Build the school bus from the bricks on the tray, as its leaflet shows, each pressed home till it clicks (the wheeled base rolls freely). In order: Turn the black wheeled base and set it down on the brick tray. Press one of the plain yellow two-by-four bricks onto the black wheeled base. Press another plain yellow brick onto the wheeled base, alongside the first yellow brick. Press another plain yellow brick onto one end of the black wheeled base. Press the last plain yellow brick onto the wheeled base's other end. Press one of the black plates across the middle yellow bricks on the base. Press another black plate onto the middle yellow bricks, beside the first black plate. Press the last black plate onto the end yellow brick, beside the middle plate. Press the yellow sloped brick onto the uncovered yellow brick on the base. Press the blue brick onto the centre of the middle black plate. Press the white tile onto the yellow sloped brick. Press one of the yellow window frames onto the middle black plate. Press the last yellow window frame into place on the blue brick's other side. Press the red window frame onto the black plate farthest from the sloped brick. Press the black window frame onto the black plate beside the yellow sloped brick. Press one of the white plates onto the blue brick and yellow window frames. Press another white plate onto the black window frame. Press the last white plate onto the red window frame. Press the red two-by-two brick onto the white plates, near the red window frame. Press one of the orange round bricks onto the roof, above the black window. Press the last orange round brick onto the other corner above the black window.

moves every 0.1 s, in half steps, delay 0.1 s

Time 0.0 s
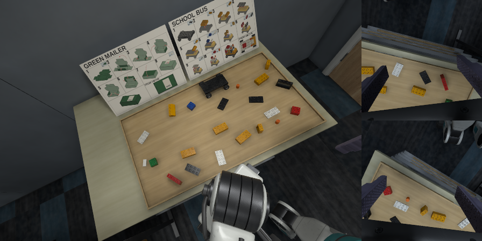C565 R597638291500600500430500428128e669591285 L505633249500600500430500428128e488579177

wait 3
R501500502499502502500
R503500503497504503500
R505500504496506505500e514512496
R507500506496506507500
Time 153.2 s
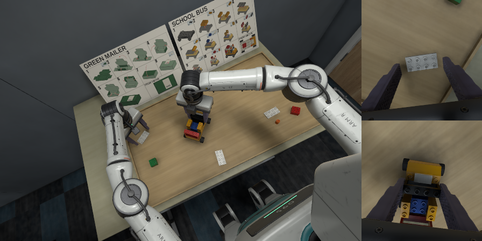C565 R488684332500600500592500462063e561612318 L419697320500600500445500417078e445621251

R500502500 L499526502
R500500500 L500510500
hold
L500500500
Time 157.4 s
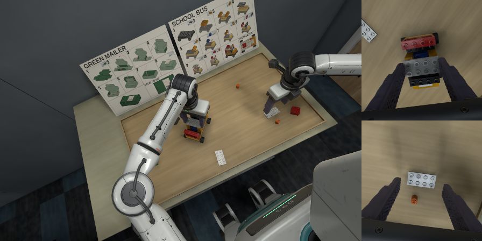C565 R570689339500600500590500543078e642616319 L484675323500600499407500538063e454604254

L500512500
L500518500
L501524498
L501526498
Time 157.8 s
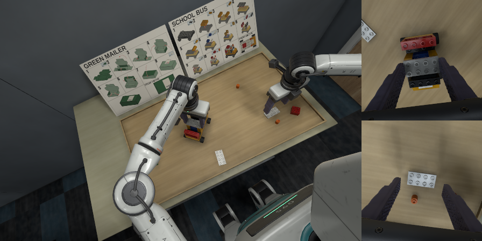C565 R570688339500600500590500543078e642616319 L484676323500600500407500537063e454604254

hold
hold
hold
L499524498
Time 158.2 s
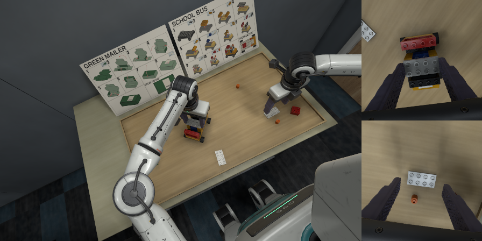C565 R570688339500600500590500543078e642616319 L484677323500600500407500537063e454605254

L499512498e502498501
L499500498
L500494500
L500492500
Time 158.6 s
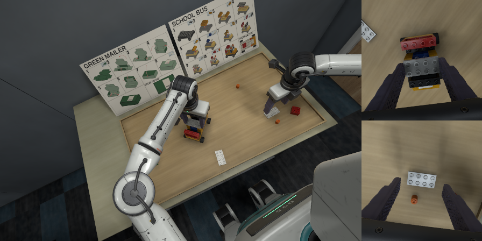C565 R570689339500600500590500543078e642616319 L484677323500600499407500537063e454604254

hold
L500498500
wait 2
L500502500
L499504498
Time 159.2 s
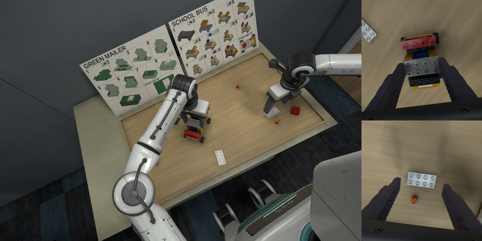C565 R570688339500600500590500543078e642616319 L484675323500600499407500538063e454603254

L499508498502502501500
L500510500
hold
hold
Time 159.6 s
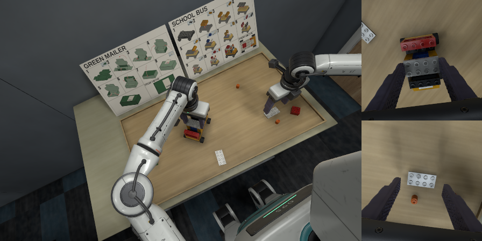C565 R570689339500600500590500543078e642616319 L484677323500600500408500538063e454604254

hold
hold
L500514500
L501522498
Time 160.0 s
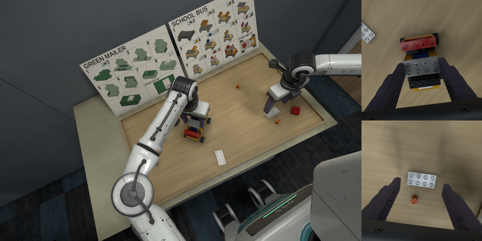C565 R570689339500600500590500543078e642616319 L484677323500600501408500538063e454604254

L499522498498500499500
hold
hold
hold
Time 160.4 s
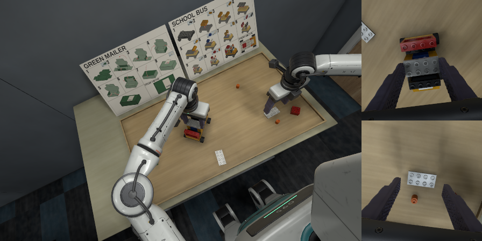C565 R570688339500600500590500543078e642616319 L484678323500600501408500538063e453605254

R499518502
R499538502
R499552502
R498552501500500500491 L499516498498500499510
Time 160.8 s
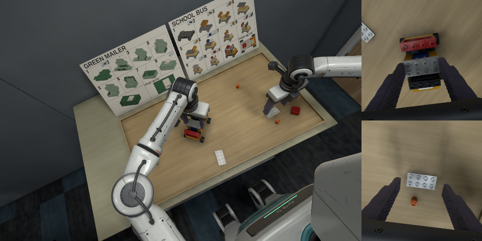C565 R570693339500600500590500543078e642618319 L484678323500600501408500538063e453605254

R498540501 L499508498498500499505
R499524502 L499500498
R499512502
L500498500
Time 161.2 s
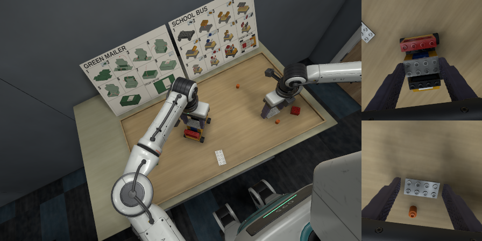C565 R570701339500600500590500543072e641621320 L484678323500600501408500538072e453605254

hold
R500498500500500500460 L500500500500500500505
R500500500500500500460
R500500500500500500490 L500500500
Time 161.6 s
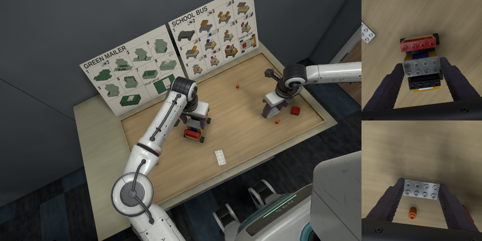C565 R570702339500600500590500543063e641621320 L484677323500600500408500538068e453605254

R500500500500500500490
R500500500500500500490
hold
R500496500 L500498500
R500474500e503484497 L500488500
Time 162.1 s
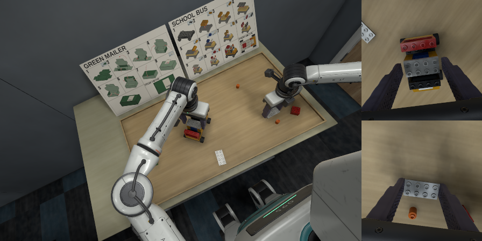C565 R570702339500600500590500543063e641621320 L484677323500600500408500538073e453605254

R496450499 L502478494
R476438497500508500500 L512474472e492472483
R452440494500514500500 L522476448e481468472
R425450492500520500500 L527486429e471474464
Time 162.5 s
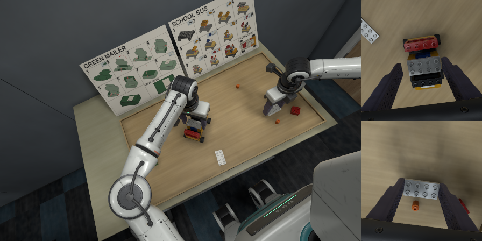C565 R568692339500600500591500540063e640617320 L485673320500600500408500538073e453601252

R407460491500526500500 L531496417e468480461
R398464491500530500500 L534502414e471482462
R397466488499530502500 L536508415498500499500e477484466
R399468489499528502500 L533520416e483490474
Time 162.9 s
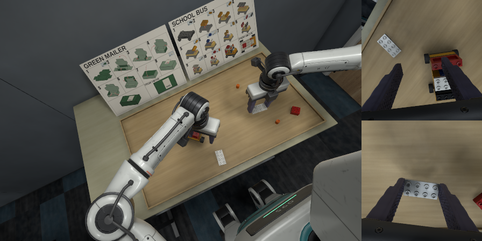C565 R549683337501600500597499522063e622610326 L492672303500600501407500538073e446596243

R398468491500528500500 L532534420e483498478
R398468491502530501500 L530542426e486504485
R399468489501530502500 L527540431e490504491
R398476491501528502500 L522530446
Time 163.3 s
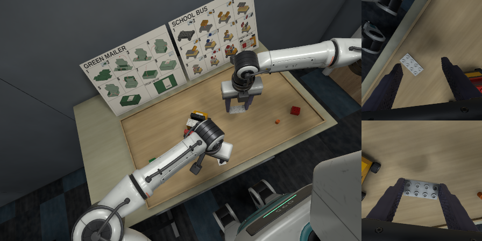C565 R526675335501600500600499500063e600604327 L499678285500600501407500538073e442595238

R397486490500528500500 L514520467
R398494491500528500500 L506510485
R405500491501528502500
R419502493501524502500
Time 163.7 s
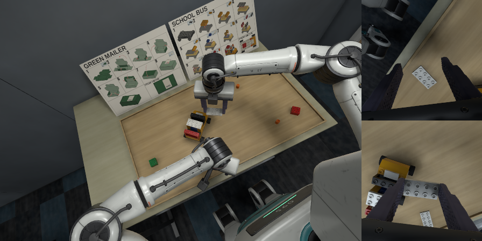C565 R503671333501600499597499478063e577603323 L502683277500600500407500538073e441595237

R437502496501518502500 L500500500
R459502498502512501500
R477500500502506501500
R489500501
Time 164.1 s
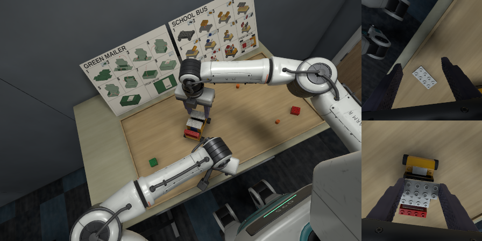C565 R489672331501600500593499463063e562606316 L502683277500600500407500538073e441595237

hold
R500500500
hold
R500502500500502500500
R500514500
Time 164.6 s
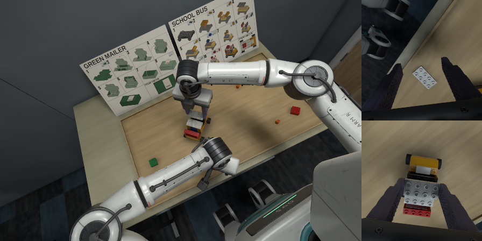C565 R487672331500600500593500463063e561606315 L502683277500600500407500538073e441595237

R502526501
R501522502
R499514502
R500510500
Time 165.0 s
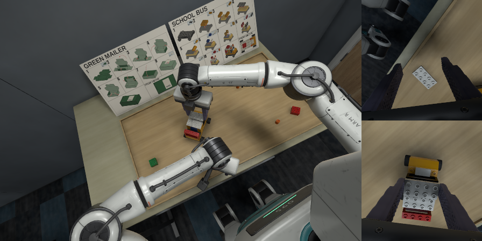C565 R487676331500600500592500462063e561608316 L502683277500600500407500538073e441595237

R501512498
R500516500
R500522500
R500522500498500499500
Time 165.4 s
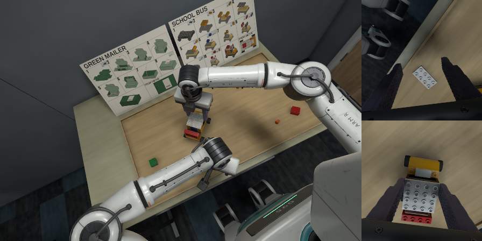C565 R487677331500600500592500462063e561608316 L502683277500600500407500538073e441595237

R500518500
hold
hold
hold
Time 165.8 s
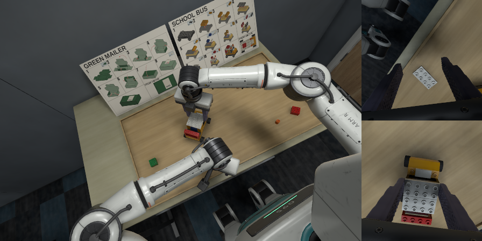C565 R487678331500600500592500462063e561609317 L502683276500600500407500538073e441595237

R500516500498500499510
R500508500498500499505
R500500500498500499510
hold
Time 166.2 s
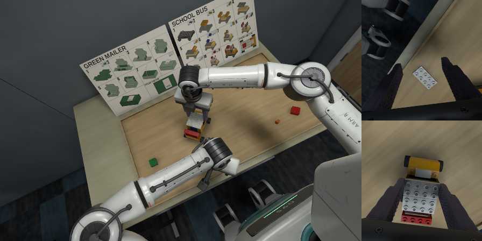C565 R487678331500600500592500462064e561609317 L502683276500600500407500538073e441595237

R501494498 L500500500500502500500
R501484498 L501502504500508500500
R506474502500500500473 L503504509500516500500
R534472504 L507504512500526500500
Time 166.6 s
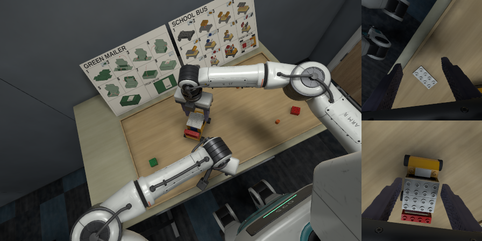C565 R487677331500600500592500462073e561608316 L502683277500600500409500541073e441596237

R569476506 L508506517500534500500
R592486506 L507508519500536500500
R603496505500500500500 L507508519500536500500
R607506506 L508506517502536501500e511506514
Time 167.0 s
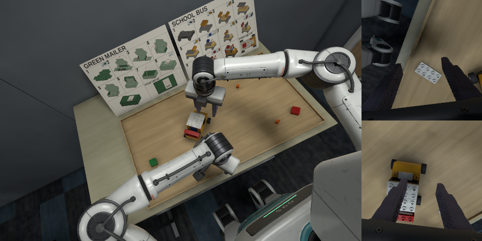C565 R500672332499600500592501462046e575603322 L503685280500600500421500561073e442599241

R608510507e603494518 L507506519502536501500e511504514
R608516507e601498511 L505506518500536500500
R607520506 L505508518500536500500
R605524506 L507508519500536500500
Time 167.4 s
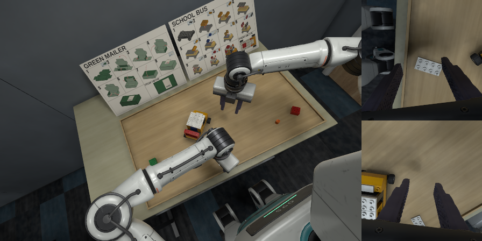C565 R524673334499600501592501462046e600602327 L505686284500600500441500581073e444600244

R605522506 L507506519500536500500
R605522506 L508506517500536500500
R605522506 L508508517502534501500
R605522506 L504506514502528501500
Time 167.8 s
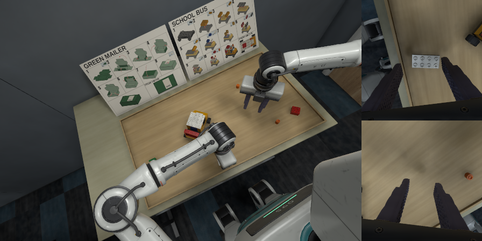C565 R548679335499600500592501462046e623606325 L506688288500600500466500594073e446604247

R605522506 L503504509500518500500
R605522506 L501500504500508500500
R604522508 L500500500
R602522507
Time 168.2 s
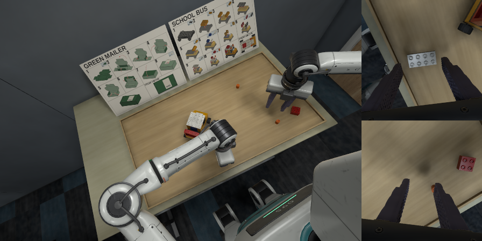C565 R571683336499600500592501462046e644614317 L507689291500600500481500598073e447605249

R599522504 L500500500
R576518504
R549510504
R524504503
